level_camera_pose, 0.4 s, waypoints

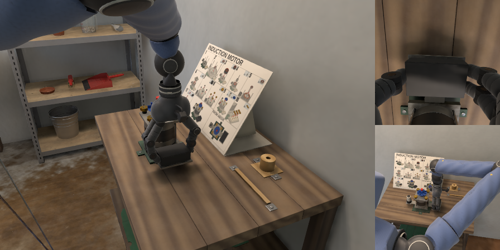R -43 477 733, 1 100 -2, -92 0 -39, 85, tips 0 -56 176, 15 51 178, -15 51 178. Base. Camera 542, 0 47 88, 100 0 0
R489619433501600498408500461085t500500500i500500500m500500500 B500500500

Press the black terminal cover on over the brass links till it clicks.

R489621433500600498408500461070t500534494i500473496m500473496
